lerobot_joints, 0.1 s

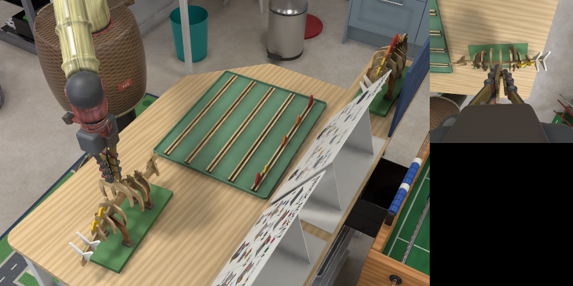R joints 29 38 21 62 1 59 -51, 668 -355 241, 0 1 -100, 36 -93 -1, 5. Torso joints 294. Base. Camera 1472 -710 1171, -53 47 -71, 69 72 -3
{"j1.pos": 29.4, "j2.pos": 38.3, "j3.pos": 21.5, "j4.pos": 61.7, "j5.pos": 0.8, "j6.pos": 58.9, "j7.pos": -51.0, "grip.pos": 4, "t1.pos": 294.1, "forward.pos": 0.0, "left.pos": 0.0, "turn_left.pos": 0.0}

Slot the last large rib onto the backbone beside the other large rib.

{"j1.pos": 29.3, "j2.pos": 39.1, "j3.pos": 22.1, "j4.pos": 61.6, "j5.pos": 0.5, "j6.pos": 57.3, "j7.pos": -50.6, "grip.pos": 0, "t1.pos": 294.2, "forward.pos": 0.0, "left.pos": 0.2, "turn_left.pos": 0.0}
